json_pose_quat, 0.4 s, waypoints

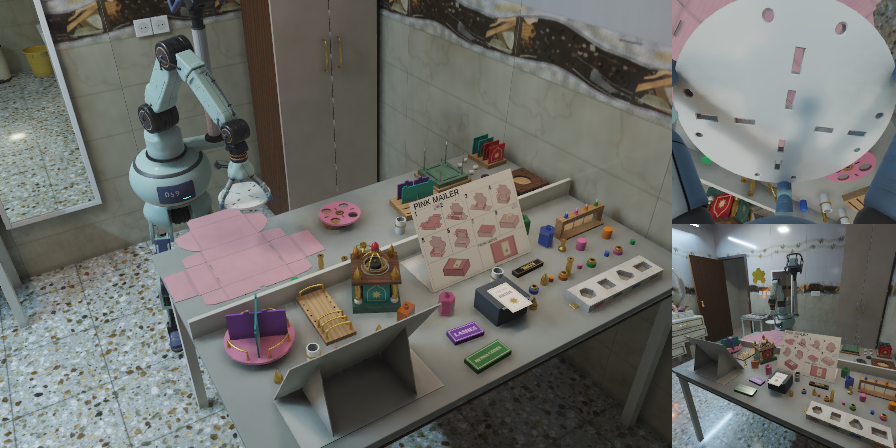R 449 214 188, -1 0 -100, -40 92 0, 142, tips 0 -96 137, 85 49 136, -84 49 136. Base. Camera 2263 -68 1271, -78 27 -56, 35 94 -4
{"arm": {"position": [0.449, 0.214, 0.188], "rotation": [0.004, 0.204, -0.979, 0.002], "gripper": 0.142, "thumb": [0.000, -0.096, 0.137], "index": [0.085, 0.049, 0.136], "middle": [-0.084, 0.049, 0.136]}, "base": [0.000, 0.000, 0.000]}

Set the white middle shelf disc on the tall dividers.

{"arm": {"position": [0.449, 0.214, 0.189], "thumb": [0.001, -0.081, 0.144], "index": [0.062, 0.037, 0.147], "middle": [-0.061, 0.037, 0.146]}, "base": [0.013, -0.067, -0.085]}
